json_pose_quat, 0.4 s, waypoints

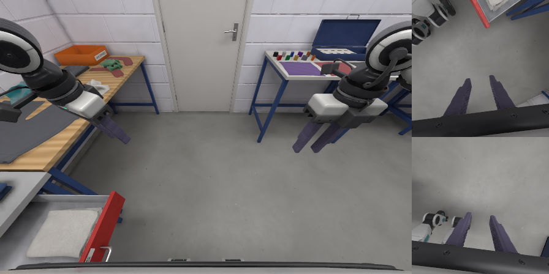R 399 -300 1002, 0 0 -100, 0 -100 0, 45. L 435 271 1012, 19 -9 -98, 42 91 0, 45. Base. Head 0 48. Camera 148 0 1327, 67 0 -74, 0 -100 0
{"right": {"position": [0.399, -0.300, 1.002], "rotation": [0.001, -1.000, 0.001, 0.000], "gripper": 0.045}, "left": {"position": [0.435, 0.271, 1.012], "rotation": [0.102, 0.216, 0.971, -0.024], "gripper": 0.045}, "base": [0.000, 0.000, 0.000], "head": [0.001, 0.837]}

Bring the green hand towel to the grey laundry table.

{"right": {"rotation": [0.001, -1.000, 0.000, 0.001]}, "left": {"position": [0.436, 0.271, 1.012], "rotation": [0.101, 0.216, 0.971, -0.024]}, "base": [0.098, 0.000, 0.000]}
